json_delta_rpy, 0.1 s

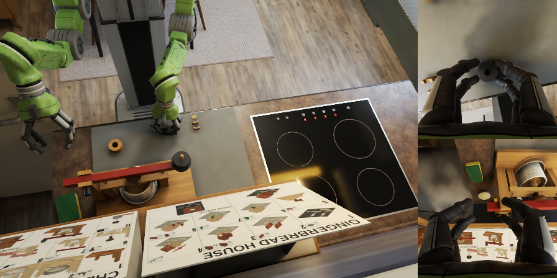R 561 -252 280, 58 2 -81, -4 100 0, 50, tips 18 -33 147, 18 33 147, -18 33 147, -18 -33 146. L 448 65 29, 20 -6 -98, -26 -96 0, 27, tips 19 21 147, 18 -22 147, -18 -23 147, -18 23 147. Base. Camera 934 41 1057, -37 16 -91, 20 97 9

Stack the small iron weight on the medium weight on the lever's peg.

{"left": {"grip": 0.00, "thumb": {"thumb_x": 0.0, "thumb_y": -10.9, "thumb_z": -4.0}, "index": {"index_x": 0.0, "index_y": 14.6, "index_z": -6.0}, "middle": {"middle_x": 0.0, "middle_y": 14.2, "middle_z": -6.0}, "ring": {"ring_x": 0.0, "ring_y": -14.3, "ring_z": -6.0}}}
